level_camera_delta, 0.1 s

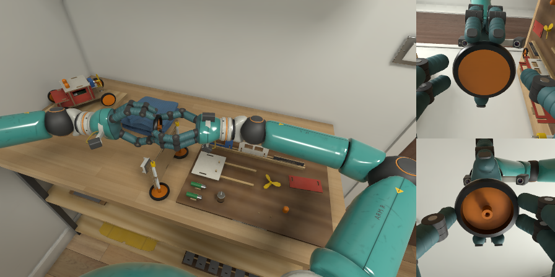R -106 370 412, -100 0 3, -3 0 -100, 58, tips 0 -37 145, 12 38 146, -12 38 146. L -130 373 411, 100 1 -4, -1 100 0, 70, tips 0 44 145, 12 -44 147, -12 -43 146. Base. Camera 621, 2 71 71, 100 -3 0

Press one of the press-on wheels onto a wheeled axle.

R500500500500500500485t500513498i500488499m500490499 L506500500499500501504t500503500i500499500m500498500 B500500500
